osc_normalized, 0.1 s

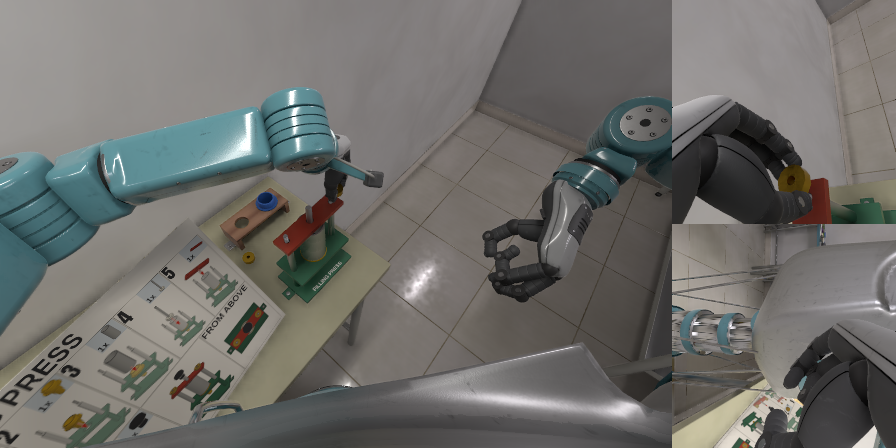R 255 -250 253, 19 63 -75, -94 34 5, 13, tips 17 27 106, 17 67 108, 6 43 74. L 455 -73 234, 0 -1 -100, -93 38 0, 20, tips 15 -28 124, 24 -63 126, 6 -63 125. Base. Camera 111 -12 624, 56 -10 -82, -18 -98 0

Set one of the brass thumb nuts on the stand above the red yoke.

[0.000, 0.000, 0.000, 0.000, 0.000, 0.000, 0.72, 0.000, 0.000, 0.000, 0.000, 0.000, 0.000, 0.000, 0.000, 0.000, 0.000, 0.004, -0.006, 0.000, 0.000, 0.000, 0.89, 0.000, 0.000, 0.000, 0.000, 0.000, 0.000, 0.000, 0.000, 0.000, 0.000, 0.000, 0.000]
